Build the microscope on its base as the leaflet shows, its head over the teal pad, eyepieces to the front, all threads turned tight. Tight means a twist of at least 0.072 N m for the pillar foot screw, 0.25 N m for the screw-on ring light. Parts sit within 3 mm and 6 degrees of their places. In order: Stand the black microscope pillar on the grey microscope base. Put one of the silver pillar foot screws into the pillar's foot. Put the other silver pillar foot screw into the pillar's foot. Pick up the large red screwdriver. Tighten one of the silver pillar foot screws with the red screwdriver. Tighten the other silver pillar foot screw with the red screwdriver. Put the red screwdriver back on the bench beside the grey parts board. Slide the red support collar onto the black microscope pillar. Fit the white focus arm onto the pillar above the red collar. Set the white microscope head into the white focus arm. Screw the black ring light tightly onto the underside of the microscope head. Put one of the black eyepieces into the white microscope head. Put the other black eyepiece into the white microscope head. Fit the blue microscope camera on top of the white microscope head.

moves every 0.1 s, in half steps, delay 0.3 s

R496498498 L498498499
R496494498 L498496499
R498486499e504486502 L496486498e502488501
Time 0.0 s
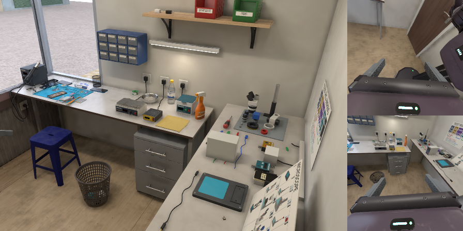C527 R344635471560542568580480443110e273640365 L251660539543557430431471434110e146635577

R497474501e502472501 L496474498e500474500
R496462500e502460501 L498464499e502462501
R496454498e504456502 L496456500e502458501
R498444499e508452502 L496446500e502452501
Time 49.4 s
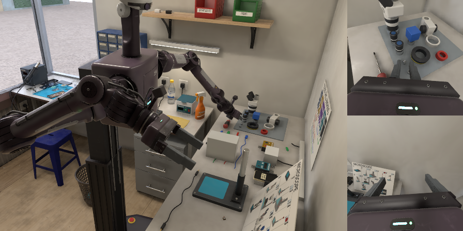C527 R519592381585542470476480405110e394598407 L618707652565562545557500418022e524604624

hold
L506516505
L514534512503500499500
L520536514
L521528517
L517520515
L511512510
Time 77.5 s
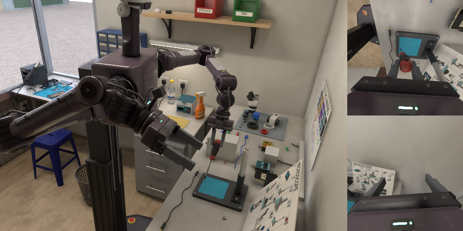C527 R519593381585542470476481405110e394597407 L556672513487594469592500461032e544590604

L487500476524502474500e534476419
L491502478522502478500e529468414
L493506483519500480500e521466417
L495512493511498487500e512484445
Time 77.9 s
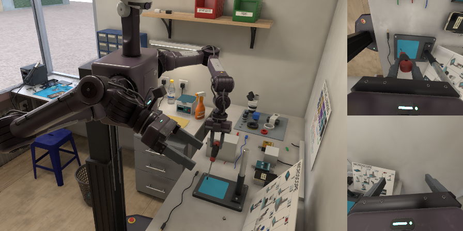C527 R519593381585542470476480405110e394597407 L554673509499598481592493460032e549588594

L497516501e504502478
L497510505500500500500e501502494
Le500500496
L498504504
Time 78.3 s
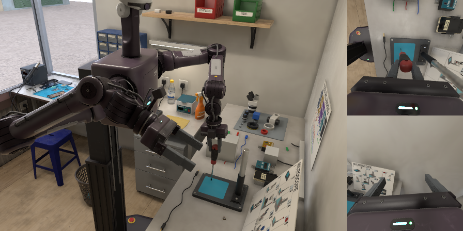C527 R519593380585543470476481405110e394597407 L553675505513599495590486459032e554583578

hold
L496504503502500501508
hold
L498504504
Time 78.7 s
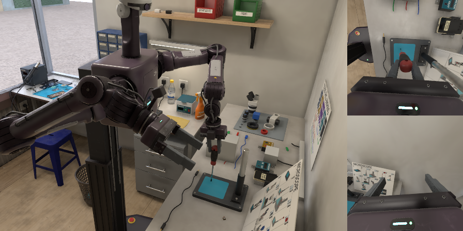C527 R519592381585542470476480405110e394598407 L553676505514599494590485459032e554582578

hold
hold
L496504503502500505500
L496504503504500511500e501490489
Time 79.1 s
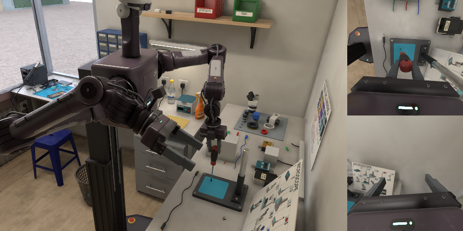C527 R519593380585542470476481405110e394598407 L553676505514599495590485459032e554582577

L496504504504502515508
L497502505505502516500e501490489
L497502505506500514500
L496500503504500511500
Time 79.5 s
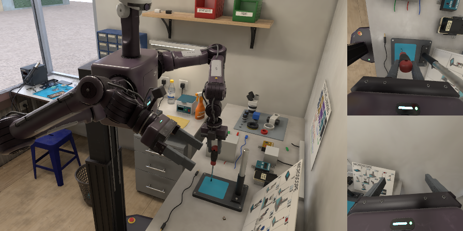C527 R519593381585542470476481405110e394598407 L553676505510599496590489459032e554581576

L496498503501500507500
L496498503501500503500
hold
hold
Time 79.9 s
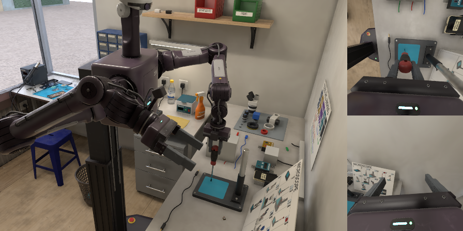C527 R519593380585542470476481405110e394597407 L553676505500600500591500458032e554580574

hold
hold
L499498502500500500490
hold
hold
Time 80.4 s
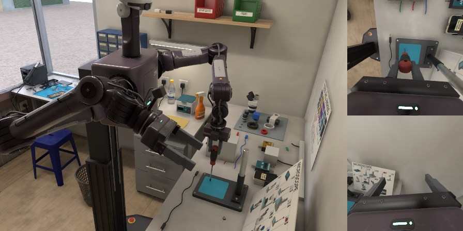C527 R519593380585542470476481405110e394597407 L553676505499600500591501458032e554580574

hold
L498488504e497478496
L498476504e494462495
L498470504e494468499
L498472504
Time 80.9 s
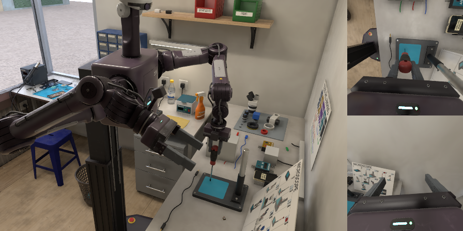C527 R519593380585542470476481405110e394597407 L553676505499600501591501458031e554580574

L499482502
hold
hold
hold
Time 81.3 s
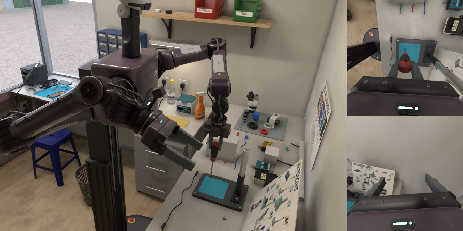C527 R519593380585542470476481405110e394598407 L553671506499600501591501458031e553574574

L502496496500484500500
L506492487499466497500e500492482
L514490476499448497500e499482470
L518490464499434497500e502492461
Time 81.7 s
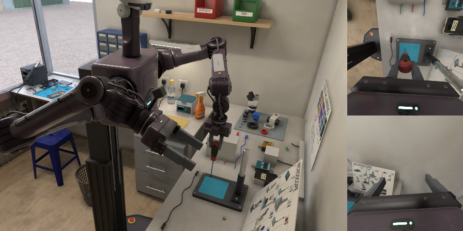C527 R519593380585542470476481405110e394597407 L553670505499600501591501458031e553573574

L521492454501428498500e504500453
L522492451501428498500e500496442
L522492446499428497500e498498441
L524492443500428496500e494496432
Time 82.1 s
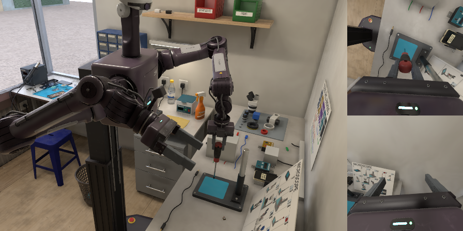C527 R519593380585542470476481405110e394597407 L556668498501600500600499502031e553572565

L530492439502428496500e490500421
L538490436502428496500e488510420
L549492442502428496500e485516423
L555494452502432496500e478512422
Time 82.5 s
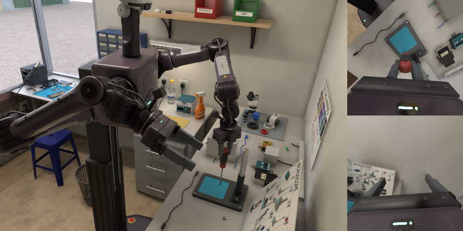C527 R519593380585542470476481405110e394597407 L561667487502600502587498549031e552571555

L546496470500448496500e480506441
L530498486499464497500
L514498498499480497500
L503498504500492500500
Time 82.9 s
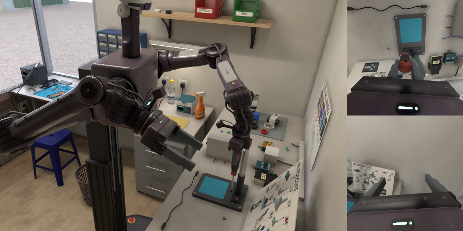C527 R519593380585542470476481405110e394597407 L572666474502600506549494587031e549573538

L498498504500498500500
hold
hold
hold
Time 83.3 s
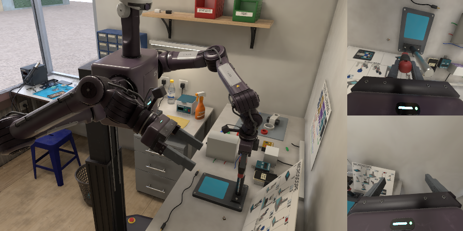C527 R519593381585542470476480405110e394597407 L576666471502600506532494595031e547574533

hold
L497498505
hold
hold
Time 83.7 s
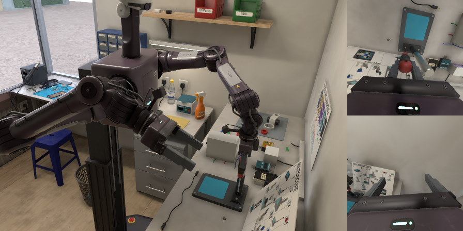C527 R519593380585542470476481405110e394598407 L576666471502600506532494595031e547574533

hold
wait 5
L499512506500494500500
L499522506501490498500
L499522506501488498500
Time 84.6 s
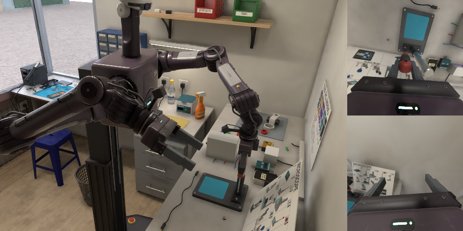C527 R519593380585542470476481405110e394597407 L576666471502600506532494595031e547574534

L498518504498488499500
L498512504498490499500
L498506504500490500500
L498506504500494500500
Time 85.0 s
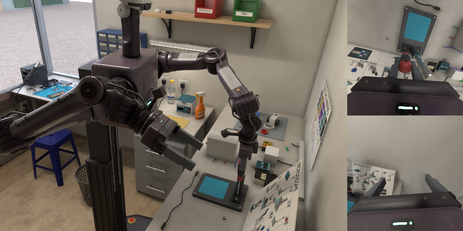C527 R519593380585542470476481405110e394597407 L576671472502600506524493597031e548578533

L498506504
L498506504
L498506504
L498504504
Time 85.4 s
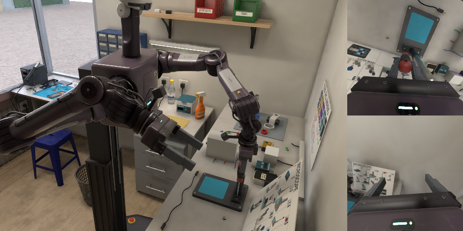C527 R519593380585542470476481405110e394597407 L576673472502600506519493598031e548579533

hold
hold
L498504504501546503500
L498504504502594505500e490476488
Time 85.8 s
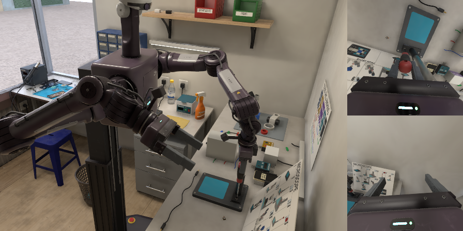C527 R519593381586542470476481405110e394597407 L576673472502600506519493598031e548580533

L498504504502610505500
L496504503502612505500
L496504503503612504500
L496504503502612505500e497496496
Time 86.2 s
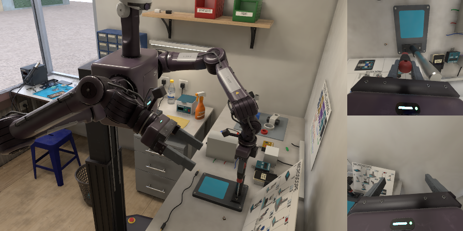C527 R519593381586542470476481405110e394597407 L577673472502600506568494573031e547575532

L498504504502614505500e502506501
L498504504502612505500e500502500
L498504504502612505500e499500497
L498504504502612505500e501504498
